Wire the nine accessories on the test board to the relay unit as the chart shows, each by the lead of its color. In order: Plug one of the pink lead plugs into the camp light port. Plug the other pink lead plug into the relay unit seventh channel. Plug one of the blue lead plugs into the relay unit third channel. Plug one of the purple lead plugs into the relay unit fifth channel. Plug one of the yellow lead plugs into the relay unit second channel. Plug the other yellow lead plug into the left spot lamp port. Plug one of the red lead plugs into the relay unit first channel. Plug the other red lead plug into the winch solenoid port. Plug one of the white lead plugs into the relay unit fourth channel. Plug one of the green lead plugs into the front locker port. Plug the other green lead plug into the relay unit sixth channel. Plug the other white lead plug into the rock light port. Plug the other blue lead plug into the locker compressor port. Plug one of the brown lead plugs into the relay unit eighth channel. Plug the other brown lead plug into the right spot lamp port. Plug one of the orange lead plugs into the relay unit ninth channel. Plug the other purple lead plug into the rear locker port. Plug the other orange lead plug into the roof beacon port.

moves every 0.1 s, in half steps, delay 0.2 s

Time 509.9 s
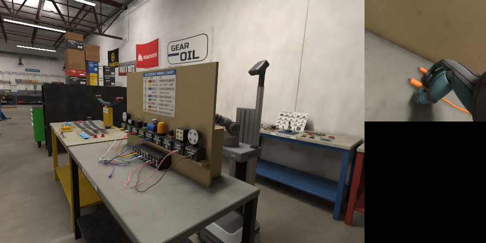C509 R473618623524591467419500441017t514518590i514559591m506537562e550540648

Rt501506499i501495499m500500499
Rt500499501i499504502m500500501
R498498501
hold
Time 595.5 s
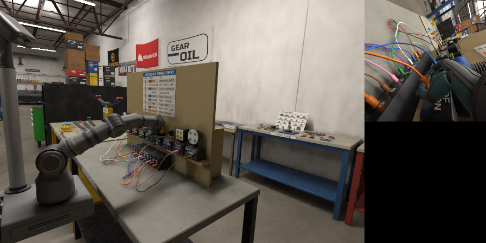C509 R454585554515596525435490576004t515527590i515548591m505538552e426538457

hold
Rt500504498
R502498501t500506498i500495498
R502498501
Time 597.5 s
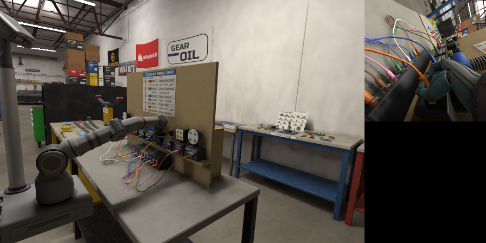C509 R457585558515596525435490575002t518528590i515548592m505538553e425545464

hold
R508500498
R505500495t499514493i503486491
Rt499505498i501495497
Rt500499500i500500501
Rt501498500i500501500
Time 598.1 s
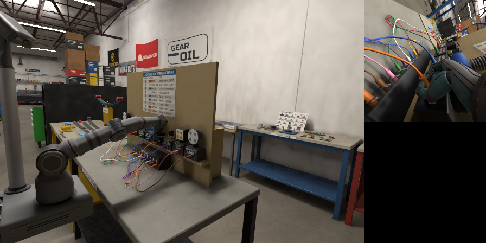C509 R457585557515595525435490575003t518528590i515548592m505538553e425544463

Rt501498500i500501500
Rt500498500i500502499
R501500498t499494500i499506499m500500501
Rt498494501i499509499m500499505
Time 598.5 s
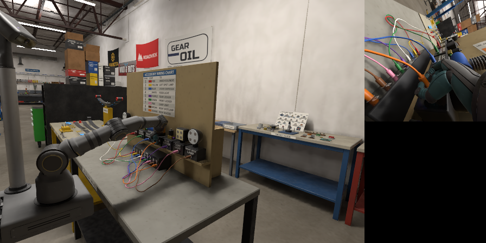C509 R458585557515595525435490576006t518525590i515551592m505538553e426544463

Rt497497500
Ri499503500m500499508
Rm500500507
Ri500499500m500501507
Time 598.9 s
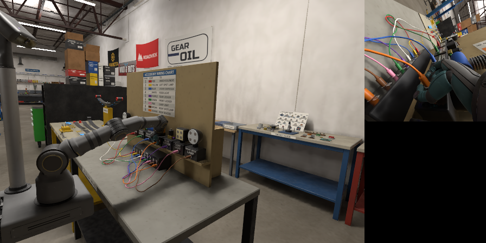C509 R458585557515596525436490576015t516520591i514559591m505537557e426544462

Rt499500500m500501505
hold
hold
R494480491
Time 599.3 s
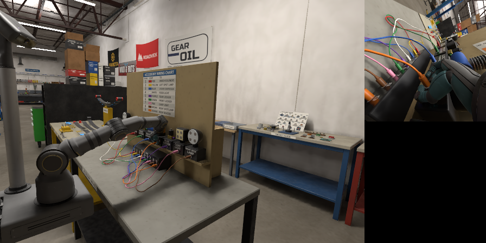C509 R458585557515596525436490576015t515520591i514559591m505537565e426544462

R482460480
R461450463m500501499
R437452444m500500497
R419458429
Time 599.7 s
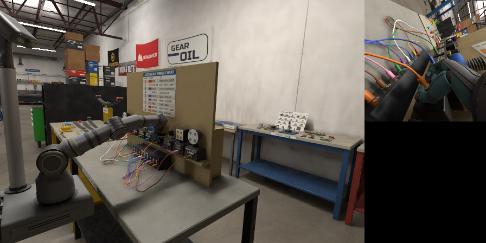C509 R456583556515595525436490576015t514520591i514559591m505537566e425542461

R404464420498500499500t500497500i500503500m500499498
R396466414493500498500t499492500i499508500
R394466414490500492500t499491500i499509500
R395468416485500490500
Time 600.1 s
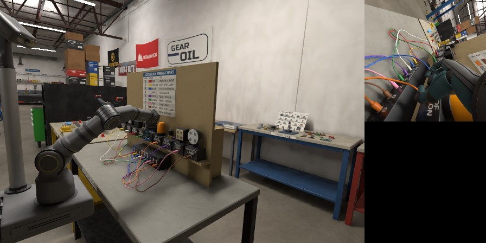C509 R445576546516595526436490576017t514519591i514560591m505537563e423528448

R400468421482500488500
R413474432483500490500e404438457
R431480444485500492500
R455488464
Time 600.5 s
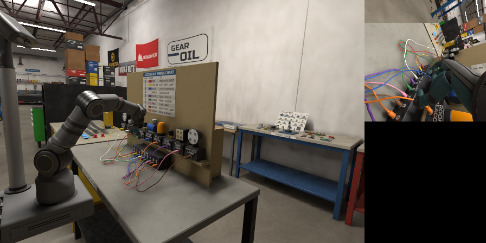C509 R430571533522596520436499577028t513511591i513568591m505537563e410514436

R476494480
hold
hold
hold
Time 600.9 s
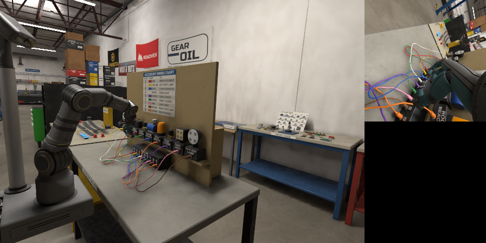C509 R423569527525596515436505577028t513511591i513568591m505537563e399508432

hold
hold
hold
hold
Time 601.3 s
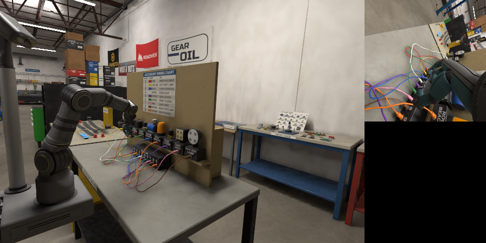C509 R423569527525596515436505576028t513511591i513568591m505537563e399508432

hold
hold
hold
hold
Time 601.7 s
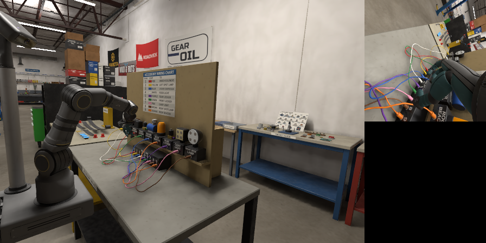C509 R423569527524596515436505576028t513511591i513568591m505537563e399508432

done
